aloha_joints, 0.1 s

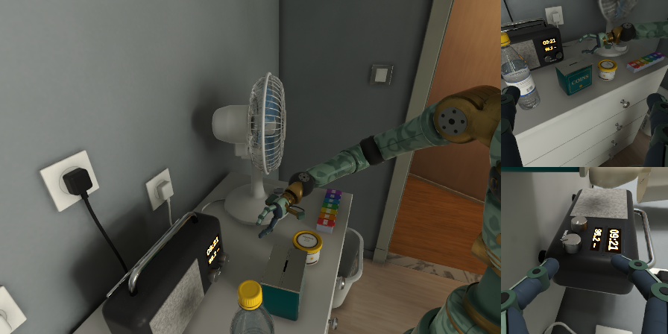R joints -4 53 -4 99 119 -19 -74, 441 -287 93, 87 44 -20, 15 15 98, 36, tips 0 -23 96, 0 23 97. L joints 12 49 0 132 -73 59 -132, 324 100 246, 26 -94 -24, -96 -25 -9, 83, tips 0 50 96, 0 -49 97. Torso joints 427. Camera 622 166 521, -30 -83 -48, -93 36 -5
[0.215, 0.856, -0.005, 2.296, -1.281, 1.026, -2.304, 1.00, 0.000, 0.050, 0.096, 0.000, -0.049, 0.097, -0.065, 0.924, -0.070, 1.725, 2.074, -0.326, -1.287, 0.43, 0.000, -0.023, 0.096, 0.000, 0.023, 0.097, 0.427]

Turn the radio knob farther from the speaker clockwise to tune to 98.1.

done
